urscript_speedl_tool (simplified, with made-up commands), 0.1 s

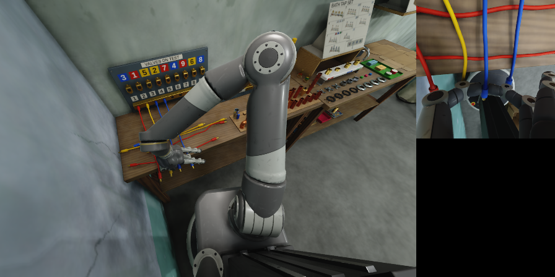R -143 687 303, 14 98 12, 93 -17 32, 8, tips 0 -18 157, 30 118 163, 0 13 159, -30 118 163. Base. Camera 692, 0 83 56, 100 0 0

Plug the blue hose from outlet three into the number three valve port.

speedl(in_tool([0.057, 0.010, -0.173, -0.03, 0.03, -0.52]), a=5)
rq_move(255)
set_thumb([0.000, -0.018, 0.008])
set_index([0.000, -0.030, 0.020])
set_middle([0.000, 0.024, 0.014])
set_ring([0.000, -0.022, 0.017])
set_base([0.000, 0.000, 0.00])
